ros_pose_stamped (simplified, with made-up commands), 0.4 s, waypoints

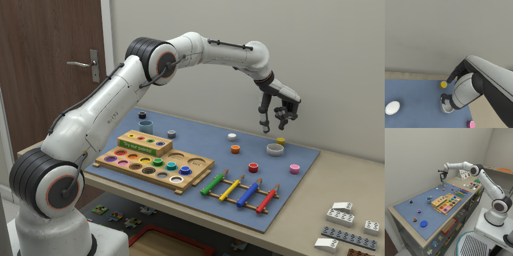R 841 -289 87, -2 2 -100, 78 -62 -3, 24, tips 21 35 176, 22 98 178, 9 62 105, -14 57 94, -30 56 85. Base. Camera -509 -580 677, 84 37 -41, 41 -91 1
pose: {position: {x: 0.8406, y: -0.2889, z: 0.0872}, orientation: {x: -0.900, y: -0.436, z: 0.005, w: 0.012}}
gripper: {position: 0.0240}
thumb: {thumb_x: 0.0212, thumb_y: 0.0346, thumb_z: 0.1764}
index: {index_x: 0.0215, index_y: 0.0981, index_z: 0.1785}
middle: {middle_x: 0.0090, middle_y: 0.0617, middle_z: 0.1049}
ring: {ring_x: -0.0141, ring_y: 0.0571, ring_z: 0.0941}
little: {little_x: -0.0302, little_y: 0.0558, little_z: 0.0848}
base: {forward: 0.0000, left: 0.0000, turn_left: 0.000}

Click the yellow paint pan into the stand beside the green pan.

pose: {position: {x: 0.8672, y: -0.3110, z: 0.0661}, orientation: {x: -0.900, y: -0.436, z: 0.000, w: 0.004}}
gripper: {position: 0.0237}
thumb: {thumb_x: 0.0213, thumb_y: 0.0351, thumb_z: 0.1770}
index: {index_x: 0.0213, index_y: 0.0979, index_z: 0.1784}
middle: {middle_x: 0.0090, middle_y: 0.0618, middle_z: 0.1051}
little: {little_x: -0.0305, little_y: 0.0559, little_z: 0.0844}
base: {forward: -0.0003, left: 0.0002, turn_left: 0.000}
